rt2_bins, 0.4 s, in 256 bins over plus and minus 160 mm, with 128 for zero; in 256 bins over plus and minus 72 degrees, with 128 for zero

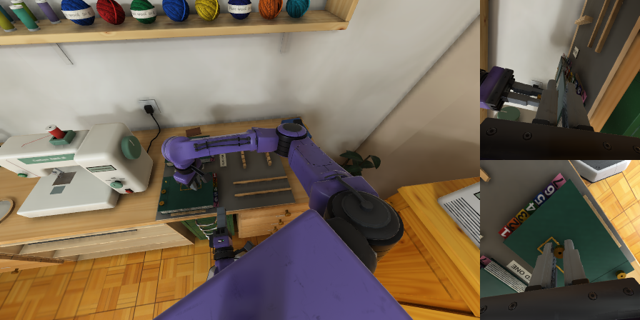R 454 -41 862, -1 0 -100, -59 81 1, 15. L 318 -82 827, 91 -40 0, -4 -9 -99, 13. Base. Head -31 54. Camera 113 -38 1425, 50 -31 -81, -52 -85 0

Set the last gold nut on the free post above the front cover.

0 176 171 125 128 128 157 230 128 128 128 128 128 128 219 128 128 128 128 128
